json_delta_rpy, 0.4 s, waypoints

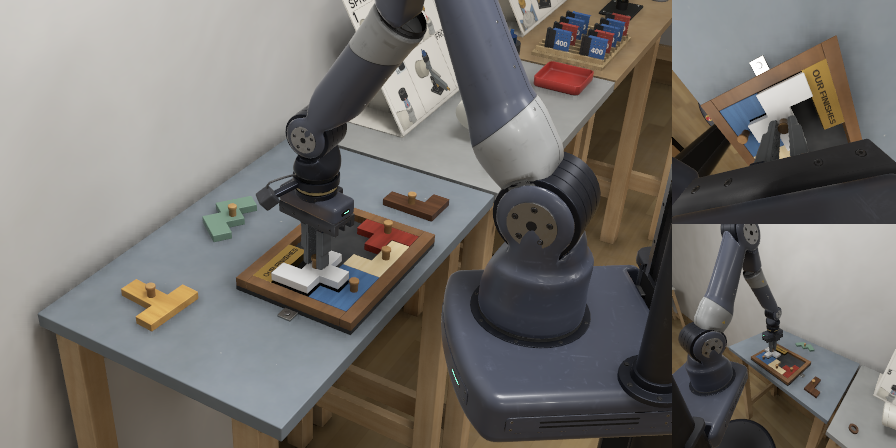R 346 -189 59, 0 0 -100, 72 -69 0, 15. Base. Camera 409 981 887, -7 -83 -55, -100 7 1

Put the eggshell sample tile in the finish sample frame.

{"arm": {"position": {"x": -0.9, "y": 0.7, "z": -6.2}, "grip": 0.00}, "base": {"forward": 0.0, "left": -0.2, "turn_left": 0.0}}
